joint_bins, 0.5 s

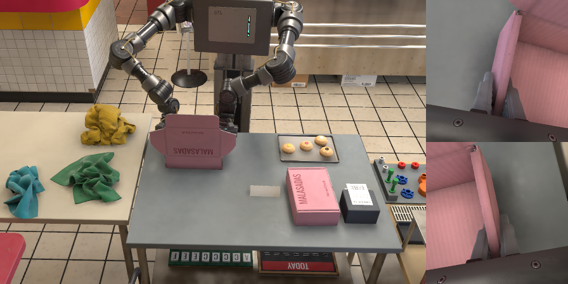R joints 77 34 -113 100 -46 -37 -37, 556 -230 808, 43 3 -90, 8 -100 1, 9. L joints 82 -1 -118 89 -59 -33 5, 535 8 821, 43 -5 -90, 8 -99 9, 13. Torso joints 781. Camera 2071 163 2092, -78 -10 -62, -13 99 0

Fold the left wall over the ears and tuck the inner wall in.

128 128 128 128 128 128 128 0 128 116 125 115 110 135 130 1 128
